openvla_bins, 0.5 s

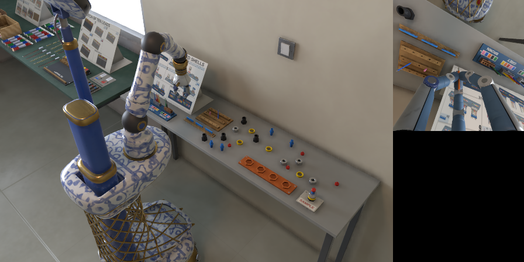R -69 -181 1991, 5 75 65, -66 -46 59, 0, tips 0 -7 146, 7 4 146, -6 3 146. Base. Camera 2099, -4 -75 -66

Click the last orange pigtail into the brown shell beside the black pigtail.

67 125 170 126 120 122 0 128 128 128 128 128 128 128 128 128 128 128 128
